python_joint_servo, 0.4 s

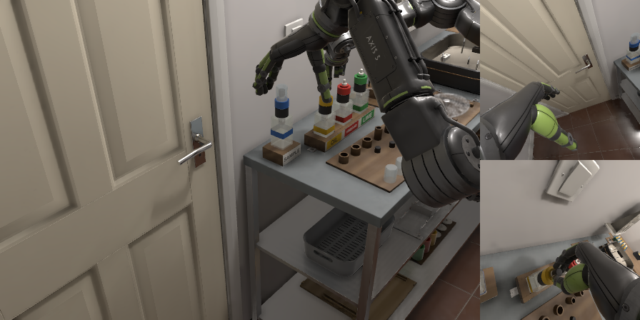R joints 111 20 -117 73 -101 91 -68, 610 -204 190, 2 -1 -100, 46 -89 2, 11, tips 15 34 124, 24 59 125, 6 60 125, -10 43 56, -22 41 51. L joints 131 60 -86 91 92 -98 31, 462 340 442, 0 0 -100, -100 0 0, 96, tips 15 12 123, 21 -106 124, 4 -106 125, -13 -107 122, -28 -104 102. Torso joints 458. Base. Camera 117 1093 831, 45 -71 -54, -86 -51 -4
right.servo_j([1.935, 0.349, -2.044, 1.272, -1.764, 1.588, -1.191])
right.gripper.move(0.011)
right.move_thumb(0.015, 0.034, 0.124)
right.move_index(0.024, 0.059, 0.125)
right.move_middle(0.006, 0.060, 0.125)
right.move_ring(-0.010, 0.043, 0.056)
right.move_little(-0.022, 0.041, 0.051)
left.servo_j([2.286, 1.053, -1.498, 1.588, 1.609, -1.703, 0.541])
left.gripper.move(0.096)
left.move_thumb(0.015, 0.012, 0.123)
left.move_index(0.021, -0.106, 0.124)
left.move_middle(0.004, -0.106, 0.125)
left.move_ring(-0.013, -0.107, 0.122)
left.move_little(-0.028, -0.104, 0.102)
torso.move(0.458)
base.move(0.000, 0.000, 0.000)

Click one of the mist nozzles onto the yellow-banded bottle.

right.servo_j([1.934, 0.351, -2.045, 1.276, -1.765, 1.587, -1.188])
right.gripper.move(0.025)
right.move_thumb(0.016, 0.027, 0.124)
right.move_index(0.024, 0.067, 0.125)
right.move_middle(0.006, 0.068, 0.125)
right.move_ring(-0.010, 0.042, 0.060)
right.move_little(-0.022, 0.040, 0.054)
